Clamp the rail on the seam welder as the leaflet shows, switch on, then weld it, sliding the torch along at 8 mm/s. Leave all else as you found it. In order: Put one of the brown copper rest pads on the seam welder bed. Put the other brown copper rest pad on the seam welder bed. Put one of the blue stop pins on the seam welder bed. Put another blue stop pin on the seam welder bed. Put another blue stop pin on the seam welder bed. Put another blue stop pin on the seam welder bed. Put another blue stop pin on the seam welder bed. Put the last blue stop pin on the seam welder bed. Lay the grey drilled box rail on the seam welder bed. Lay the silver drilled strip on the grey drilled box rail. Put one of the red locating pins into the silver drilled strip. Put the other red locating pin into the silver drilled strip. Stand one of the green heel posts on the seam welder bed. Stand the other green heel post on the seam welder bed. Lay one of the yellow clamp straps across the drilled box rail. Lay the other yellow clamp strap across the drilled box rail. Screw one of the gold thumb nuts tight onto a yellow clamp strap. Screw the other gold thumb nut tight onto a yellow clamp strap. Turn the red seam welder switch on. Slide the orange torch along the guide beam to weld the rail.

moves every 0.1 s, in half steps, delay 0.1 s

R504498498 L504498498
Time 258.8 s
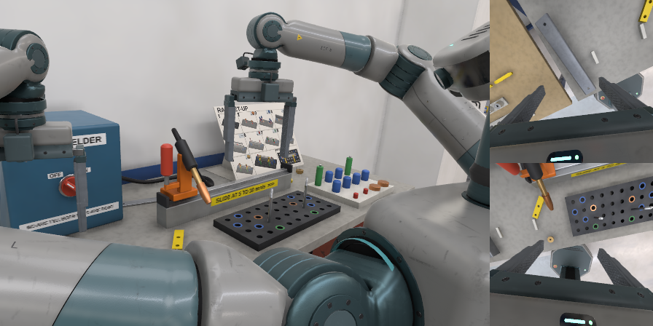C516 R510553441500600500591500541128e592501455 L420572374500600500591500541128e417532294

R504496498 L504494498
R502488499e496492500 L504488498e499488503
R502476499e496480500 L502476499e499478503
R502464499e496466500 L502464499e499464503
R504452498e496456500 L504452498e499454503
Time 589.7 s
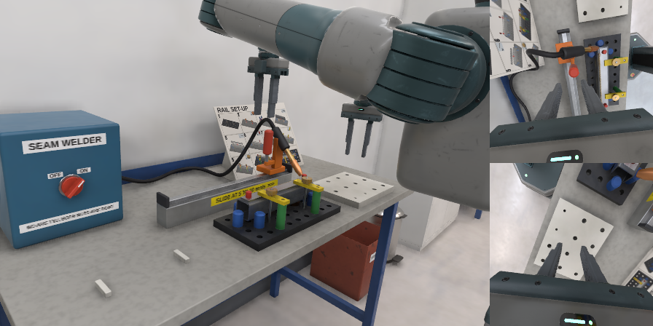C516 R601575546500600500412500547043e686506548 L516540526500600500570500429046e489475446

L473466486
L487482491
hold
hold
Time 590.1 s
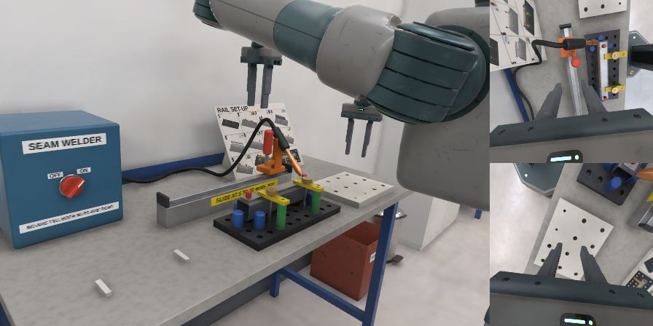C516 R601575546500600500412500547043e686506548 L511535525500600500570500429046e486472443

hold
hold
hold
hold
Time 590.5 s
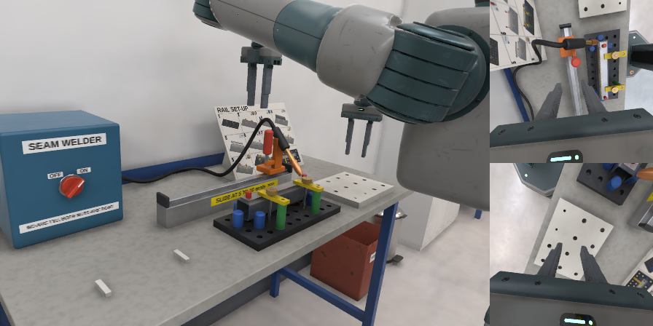C516 R601575546500600500412500547043e686506548 L511535525500600500570500429046e486472443

hold
hold
hold
hold
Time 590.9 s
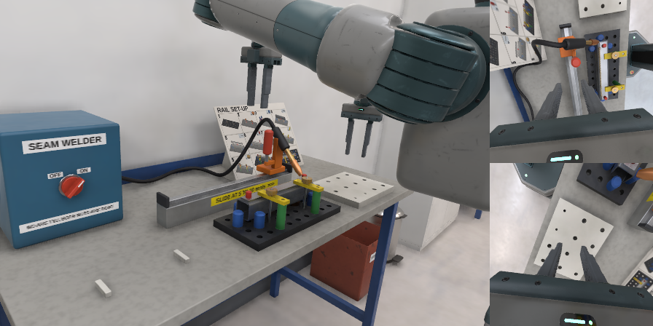C516 R601575546500600500412500547043e686506548 L511535525500600500570500429046e486472443

hold
hold
hold
hold
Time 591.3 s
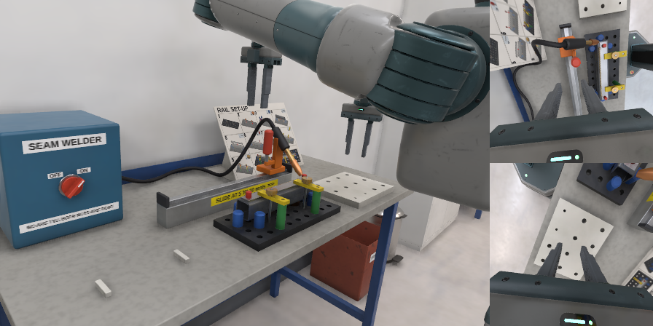C516 R601575546500600500412500547043e686506548 L511535525500600500570500429046e486472443

hold
hold
hold
hold
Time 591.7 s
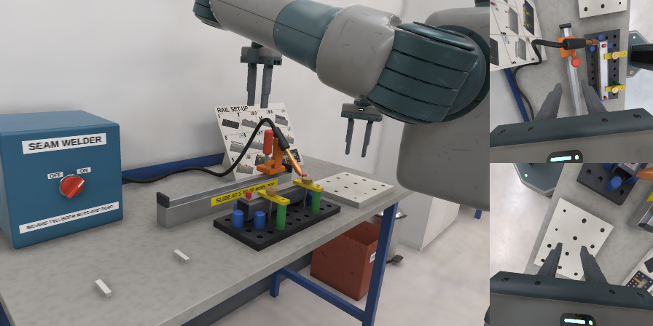C516 R601575546500600500412500547043e686506548 L511535525500600500570500429046e486472443

done
